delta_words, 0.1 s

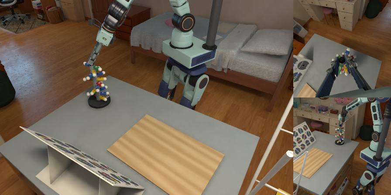R -290 520 969, -56 83 -5, -9 0 100, 23. Base. Camera 1641, -1 63 78, 100 2 0

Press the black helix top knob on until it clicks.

R right 1 up 1 near 1 tipaway 0 close 23 B500500500
